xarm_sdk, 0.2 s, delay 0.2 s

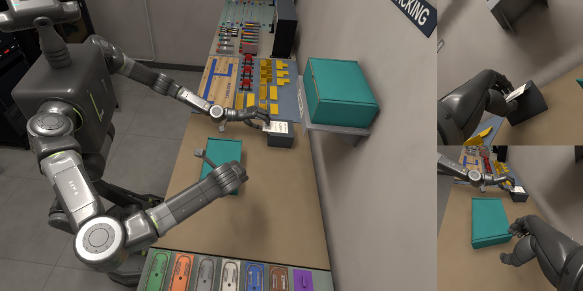R 468 -211 1011, -24 25 -94, 71 70 0, 53, tips 15 13 124, 21 81 125, 4 81 126, -12 82 121, -27 83 109. L 683 141 931, 80 -15 -58, -57 11 -82, 23, tips 15 -30 123, 21 -67 125, 4 -69 125, -12 -69 121, -27 -71 109. Base. Camera 398 -736 1733, 6 69 -72, 100 -7 2
right.set_servo_cartesian([467.6, -211.0, 1011.4, 179.9, -20.1, 134.7])
right.set_gripper_position(472)
right.move_thumb(15.1, 12.9, 124.3)
right.move_index(20.9, 81.1, 125.3)
right.move_middle(4.1, 81.3, 125.5)
right.move_ring(-12.2, 82.0, 121.5)
right.move_little(-27.3, 83.4, 109.1)
left.set_servo_cartesian([683.4, 141.4, 931.0, -125.3, 0.3, -101.1])
left.set_gripper_position(200)
left.move_thumb(15.2, -30.4, 123.5)
left.move_index(21.0, -67.4, 124.7)
left.move_middle(3.9, -68.7, 124.6)
left.move_ring(-12.4, -68.5, 121.5)
left.move_little(-27.2, -70.6, 109.3)
base.move(0.0, 0.0, 0.0)

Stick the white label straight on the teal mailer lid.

right.set_servo_cartesian([467.6, -210.9, 1011.4, 179.9, -20.1, 134.7])
right.set_gripper_position(473)
right.move_thumb(15.2, 12.6, 124.4)
right.move_index(20.9, 80.8, 125.3)
right.move_middle(4.0, 81.8, 125.5)
right.move_ring(-12.2, 81.8, 121.5)
right.move_little(-27.3, 84.3, 109.2)
left.set_servo_cartesian([684.1, 141.5, 930.7, -125.2, 0.2, -101.0])
left.set_gripper_position(145)
left.move_thumb(15.2, -32.2, 124.1)
left.move_index(21.0, -62.3, 125.3)
left.move_middle(3.8, -63.8, 124.8)
left.move_ring(-12.3, -63.0, 121.5)
left.move_little(-27.2, -65.2, 109.3)
base.move(-0.1, 0.0, 0.0)
